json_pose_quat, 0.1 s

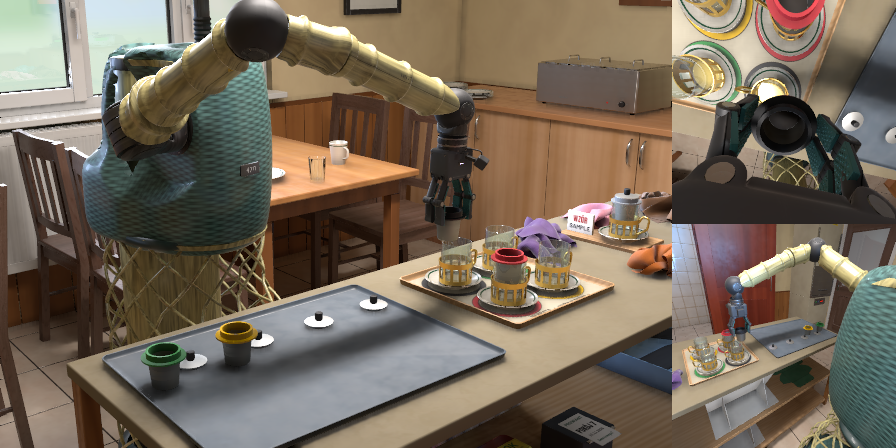R 676 146 175, -1 -1 -100, -17 -99 2, 72. Base. Camera 1636 -1311 669, -63 72 -29, 75 66 -1
{"arm": {"position": [0.676, 0.146, 0.175], "rotation": [0.007, 0.996, -0.086, -0.004], "gripper": 0.072}, "base": [0.000, 0.000, 0.000]}

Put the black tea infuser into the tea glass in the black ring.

{"arm": {"position": [0.680, 0.171, 0.173], "rotation": [0.003, 0.996, -0.086, -0.001], "gripper": 0.068}}
